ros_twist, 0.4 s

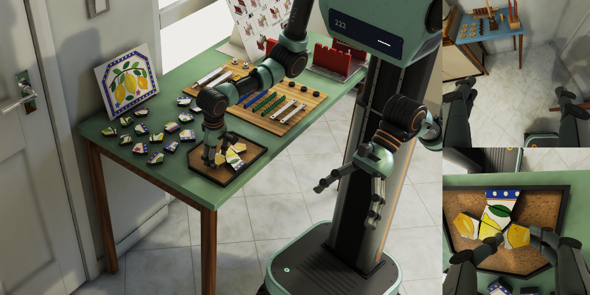R 363 -284 33, -15 -3 -99, 96 24 -15, 41, tips 0 -29 145, 12 29 146, -12 29 147. L 471 250 298, 71 1 -70, -6 -100 -8, 126, tips 0 75 145, 12 -74 147, -12 -74 147. Base. Camera 1242 687 1130, -53 -57 -63, -75 67 2

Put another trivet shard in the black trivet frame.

right_twist: {linear: {x: 0.000, y: 0.002, z: -0.003}, angular: {x: -0.02, y: 0.07, z: 0.00}}
right_gripper: {position: 0.026}
right_thumb: {thumb_x: 0.000, thumb_y: 0.000, thumb_z: 0.000}
right_index: {index_x: 0.000, index_y: 0.000, index_z: 0.000}
right_middle: {middle_x: 0.000, middle_y: 0.000, middle_z: 0.000}
left_twist: {linear: {x: -0.001, y: 0.000, z: 0.001}, angular: {x: 0.00, y: 0.00, z: 0.00}}
left_gripper: {position: 0.126}
left_thumb: {thumb_x: 0.000, thumb_y: 0.000, thumb_z: 0.000}
left_index: {index_x: 0.000, index_y: 0.000, index_z: 0.000}
left_middle: {middle_x: 0.000, middle_y: 0.000, middle_z: 0.000}
cmd_vel: {linear: {x: 0.000, y: 0.000}, angular: {z: 0.000}}
